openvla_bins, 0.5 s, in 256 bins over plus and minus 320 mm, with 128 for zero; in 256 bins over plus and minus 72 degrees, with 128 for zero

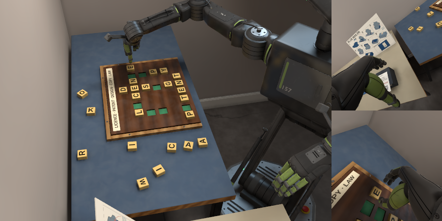R -165 -245 1545, 0 70 71, -22 -69 69, 42, tips 15 18 124, 24 76 125, 6 75 125, -10 40 66, -22 40 59. L 356 190 934, -1 71 70, 95 -21 23, 96, tips 15 12 123, 21 -106 124, 4 -106 125, -13 -107 122, -28 -104 102. Base. Camera 1016, 0 -70 -71

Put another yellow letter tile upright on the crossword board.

128 128 127 128 128 128 111 128 128 128 128 128 128 128 128 128 128 128 128 128 128 128 129 129 128 128 128 128 255 128 128 128 128 128 128 128 128 128 128 128 128 128 128 128 121 110 128
